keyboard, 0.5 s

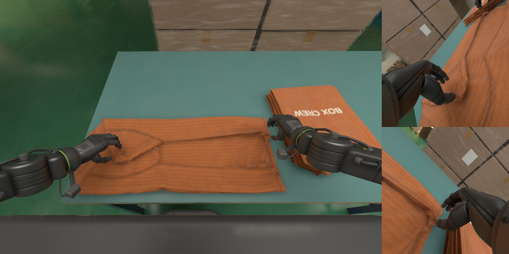R 275 480 283, -2 96 26, -9 -26 96, 30, tips 12 18 105, 18 60 105, 3 61 105, -11 61 102, -23 62 92. L -245 485 208, 15 96 22, -53 27 -80, 32, tips 13 -17 104, 17 -61 105, 3 -62 105, -11 -62 102, -23 -63 92. Base. Head 0 58. Camera 547, 0 85 53, 100 0 0

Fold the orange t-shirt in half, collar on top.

R> a4 r31 w31 k4 e1 z2 thumb 1 0 0 index 0 2 0 middle 0 2 0 ring 0 1 0 little 0 1 0 L> d10 r25 w59 k4 j4 x1 thumb 0 -1 0 middle 0 1 0 ring 0 -1 0 little 0 -1 0
